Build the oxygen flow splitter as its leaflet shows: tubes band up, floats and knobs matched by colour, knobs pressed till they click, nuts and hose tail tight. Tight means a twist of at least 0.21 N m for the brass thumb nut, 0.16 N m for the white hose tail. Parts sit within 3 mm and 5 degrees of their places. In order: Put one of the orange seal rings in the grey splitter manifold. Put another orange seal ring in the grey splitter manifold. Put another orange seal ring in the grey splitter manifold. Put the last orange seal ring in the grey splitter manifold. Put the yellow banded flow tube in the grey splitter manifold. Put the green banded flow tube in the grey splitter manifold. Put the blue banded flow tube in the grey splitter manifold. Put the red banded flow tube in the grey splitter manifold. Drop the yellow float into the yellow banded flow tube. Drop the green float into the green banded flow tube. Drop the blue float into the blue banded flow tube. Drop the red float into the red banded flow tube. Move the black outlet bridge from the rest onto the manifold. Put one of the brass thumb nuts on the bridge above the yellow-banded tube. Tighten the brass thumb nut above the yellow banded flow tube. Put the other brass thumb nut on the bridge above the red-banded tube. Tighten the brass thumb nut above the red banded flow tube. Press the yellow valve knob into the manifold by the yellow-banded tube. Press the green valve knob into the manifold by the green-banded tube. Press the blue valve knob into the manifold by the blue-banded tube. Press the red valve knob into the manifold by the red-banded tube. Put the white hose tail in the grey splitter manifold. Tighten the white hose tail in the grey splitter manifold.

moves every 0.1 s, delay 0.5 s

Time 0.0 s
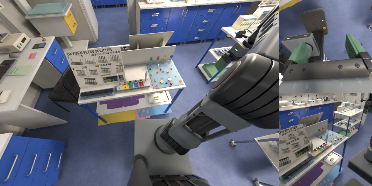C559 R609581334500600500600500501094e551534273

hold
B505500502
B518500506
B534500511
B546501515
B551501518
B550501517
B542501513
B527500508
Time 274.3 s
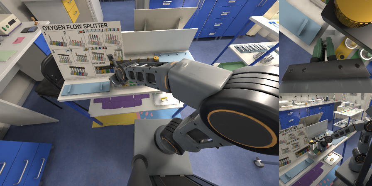C559 R466609341453577543567499575009e543533265

R501500500500540501500
R501500500500545501500
R501500500500548501500
R501500500500550501500
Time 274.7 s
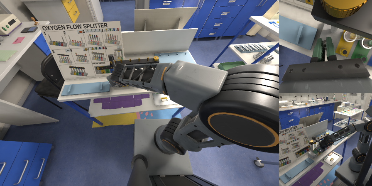C559 R466609341467577555585499553009e542533265

R501500499501550501500
R501500499501550501500
R501501499501550501500
R501501499500550501500
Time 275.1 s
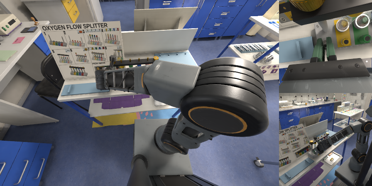C559 R467609341501576565600499500009e532534270

R500501499500547501500
R500501499500541501500
R500501499501530500500
R499501500500516500500
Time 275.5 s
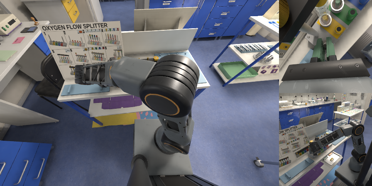C559 R467609341544576548574499433009e515540279

hold
hold
R500500500500500500500
hold
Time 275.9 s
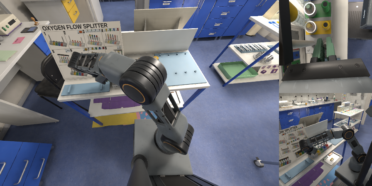C559 R467609341565576507510500401009e503550291

hold
hold
R500500500500500500510
hold
hold
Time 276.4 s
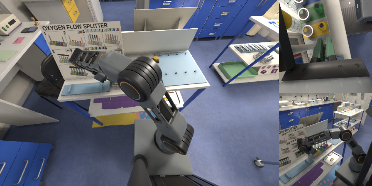C559 R468609341565576502502501400009e502551292

hold
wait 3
R500500500499494501500
R500501500499485501500
R500500501500472501500
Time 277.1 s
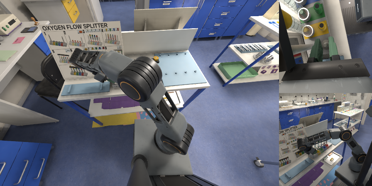C559 R467609341566576502502501400019e502551292

R499500501500460500500
R499499501500452500500
R499500501500450500500
R499500501500450500500
R499500500500451500500
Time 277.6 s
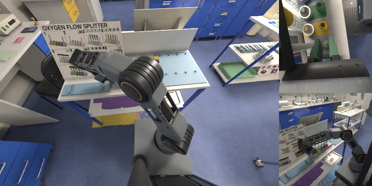C559 R468609341564576507511500401019e503549291

R499499500499451500500
R499499500499450500500
R499500500499452500500
R498500499499455501500
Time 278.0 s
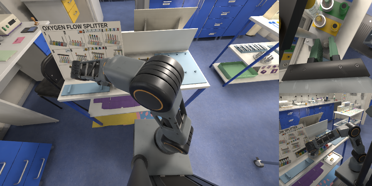C559 R467609341547576545569500428019e513541280

R498500500499460501500
R499499500500467500500
R499499500500473500500
R499500499500478500500
